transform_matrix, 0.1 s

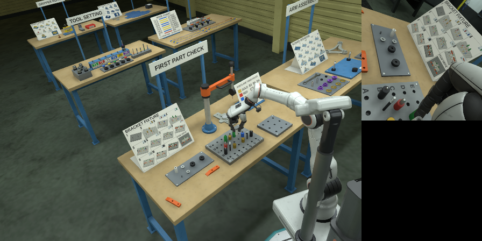R 610 200 154, 0 1 -100, 37 93 1, 3, tips 22 48 176, 23 81 179, 9 64 89, -15 60 79, -31 59 72. Base. Camera -630 732 1211, 81 -13 -57, -25 -96 -14
matrix: -0.930 0.368 0.004 0.610 0.368 0.930 0.014 0.200 0.001 0.015 -1.000 0.154; gripper: 0.003; thumb: 0.022 0.048 0.176; index: 0.023 0.081 0.179; middle: 0.009 0.064 0.089; ring: -0.015 0.060 0.079; little: -0.031 0.059 0.072
base: 0.000 0.000 0.000

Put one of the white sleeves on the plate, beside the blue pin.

matrix: -0.929 0.369 -0.001 0.626 0.369 0.929 0.003 0.148 0.003 0.003 -1.000 0.156; gripper: 0.000; thumb: 0.024 0.063 0.171; index: 0.026 0.065 0.173; ring: -0.015 0.061 0.079; little: -0.030 0.059 0.072
